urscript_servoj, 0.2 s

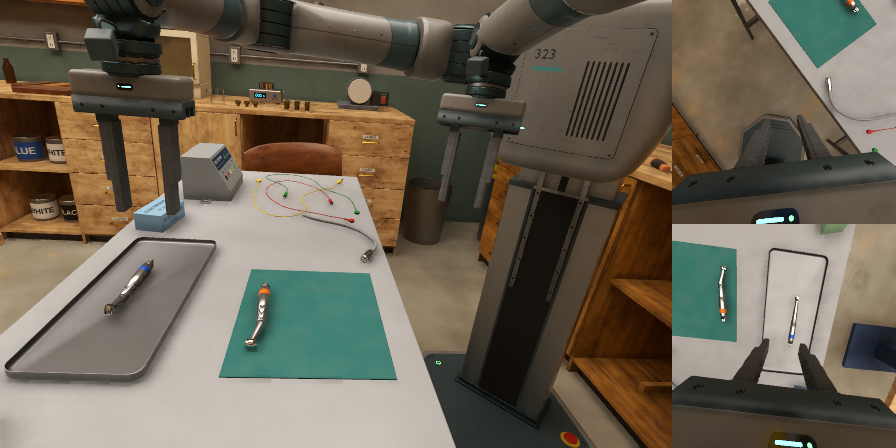R joints 95 40 -94 70 94 -90 -13, 735 -348 126, 1 0 -100, 68 -73 1, 55. L joints 103 -8 -95 131 -91 90 -24, 323 -82 122, 24 7 -97, 29 -96 0, 48. Torso joints 691. Camera 935 161 319, -70 -60 -39, -67 74 7
servoj([1.6585, 0.6913, -1.6468, 1.2206, 1.6324, -1.5627, -0.2231]) # right
rq_move(146) # right
servoj([1.8020, -0.1482, -1.6529, 2.2847, -1.5813, 1.5678, -0.4254]) # left
rq_move(160) # left
set_torso([0.691])

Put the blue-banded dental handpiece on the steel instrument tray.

servoj([1.6880, 0.7091, -1.6349, 1.2617, 1.6489, -1.6036, -0.1987]) # right
servoj([1.8018, -0.1475, -1.6529, 2.2834, -1.5817, 1.5676, -0.4274]) # left
